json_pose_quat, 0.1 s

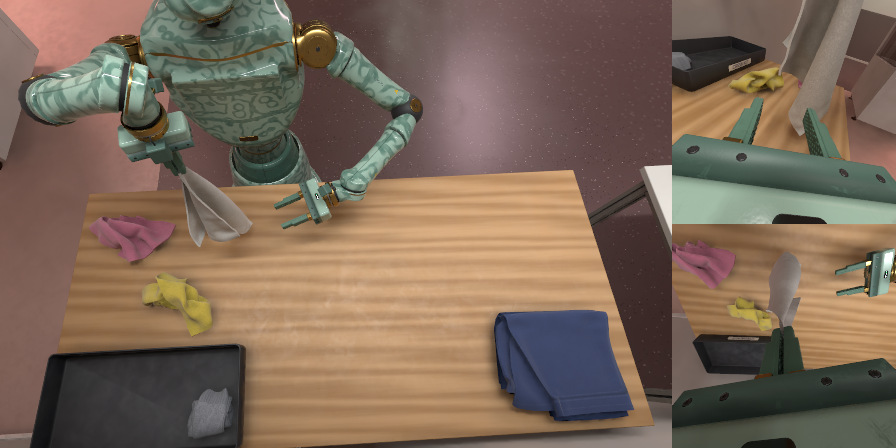R 477 -63 455, 8 -1 -100, -21 98 -2, 2. L 477 105 168, 27 -95 -15, -96 -27 0, 51. Base. Camera 882 211 1108, -36 3 -93, 10 99 0
{"right": {"position": [0.477, -0.063, 0.455], "rotation": [0.039, -0.107, 0.993, -0.007], "gripper": 0.002}, "left": {"position": [0.477, 0.105, 0.168], "rotation": [0.395, 0.605, -0.457, 0.519], "gripper": 0.051}, "base": [0.000, 0.000, 0.000]}

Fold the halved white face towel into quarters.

{"right": {"rotation": [0.039, -0.106, 0.994, -0.007], "gripper": 0.001}, "left": {"rotation": [0.396, 0.604, -0.458, 0.519]}}
